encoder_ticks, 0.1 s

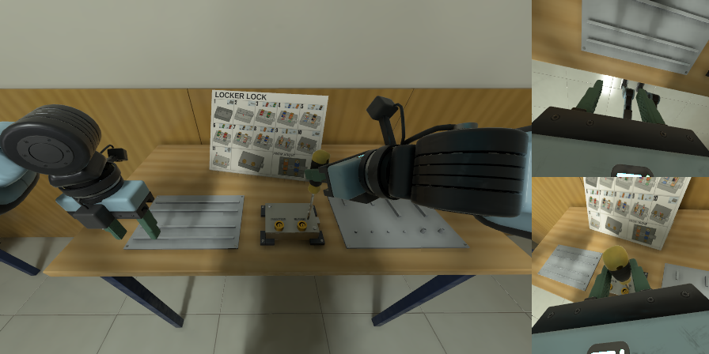R joints 127 50 -82 137 54 -71 68, 493 -108 218, 74 36 -57, 45 -90 1, 33. L joints 127 60 -85 125 100 -97 66, 411 261 125, 0 0 -100, 0 -100 0, 60. Torso joints 379. Base. Head 0 40. Camera 209 0 441, 77 0 -64, 0 -100 0
3494,2616,1119,3611,2662,1236,2822,33,3493,2732,1079,3468,3188,941,2794,60,379,0,0,2048,2049,2504

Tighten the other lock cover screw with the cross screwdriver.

3475,2648,1130,3549,2773,1401,2601,0,3493,2733,1079,3468,3187,941,2793,60,379,0,0,2048,2049,2504
